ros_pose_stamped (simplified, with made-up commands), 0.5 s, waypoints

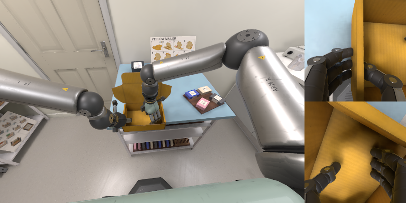R 494 -34 21, 0 0 -100, -86 -51 0, 53, tips 0 -36 145, 23 35 147, 0 35 147, -23 35 146. L 468 119 36, 48 -13 -87, -9 -99 11, 4, tips 0 11 143, 23 -11 144, 0 -11 144, -23 -11 145. Base. Head -6 47. Camera 133 -7 548, 68 -7 -73, -10 -99 0
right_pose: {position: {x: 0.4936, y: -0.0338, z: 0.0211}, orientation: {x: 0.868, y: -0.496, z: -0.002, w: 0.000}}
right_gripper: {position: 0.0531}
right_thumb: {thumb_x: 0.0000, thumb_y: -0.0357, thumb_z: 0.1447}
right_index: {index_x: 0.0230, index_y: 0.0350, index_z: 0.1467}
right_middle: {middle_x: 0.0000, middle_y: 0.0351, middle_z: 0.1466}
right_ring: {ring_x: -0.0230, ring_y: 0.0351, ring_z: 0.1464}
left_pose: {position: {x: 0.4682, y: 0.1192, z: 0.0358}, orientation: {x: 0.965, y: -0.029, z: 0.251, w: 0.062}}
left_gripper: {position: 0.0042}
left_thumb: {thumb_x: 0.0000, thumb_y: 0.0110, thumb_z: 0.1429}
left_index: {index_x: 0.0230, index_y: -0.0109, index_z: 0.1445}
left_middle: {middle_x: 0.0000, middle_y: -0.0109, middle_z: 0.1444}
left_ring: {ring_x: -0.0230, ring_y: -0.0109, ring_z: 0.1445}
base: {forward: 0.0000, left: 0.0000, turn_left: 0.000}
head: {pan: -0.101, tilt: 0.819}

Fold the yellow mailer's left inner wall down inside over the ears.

right_pose: {position: {x: 0.4926, y: -0.0355, z: 0.0085}, orientation: {x: 0.867, y: -0.498, z: -0.001, w: 0.003}}
right_gripper: {position: 0.0600}
right_thumb: {thumb_x: 0.0000, thumb_y: -0.0407, thumb_z: 0.1455}
right_index: {index_x: 0.0230, index_y: 0.0358, index_z: 0.1475}
right_middle: {middle_x: 0.0000, middle_y: 0.0352, middle_z: 0.1476}
right_ring: {ring_x: -0.0230, ring_y: 0.0392, ring_z: 0.1477}
left_pose: {position: {x: 0.4687, y: 0.1187, z: 0.0416}, orientation: {x: 0.963, y: -0.034, z: 0.254, w: 0.087}}
left_gripper: {position: 0.0000}
left_thumb: {thumb_x: 0.0000, thumb_y: -0.0134, thumb_z: 0.1294}
left_index: {index_x: 0.0230, index_y: 0.0005, index_z: 0.1401}
left_middle: {middle_x: 0.0000, middle_y: 0.0021, middle_z: 0.1394}
left_ring: {ring_x: -0.0230, ring_y: 0.0003, ring_z: 0.1400}
base: {forward: 0.0000, left: 0.0001, turn_left: 0.000}
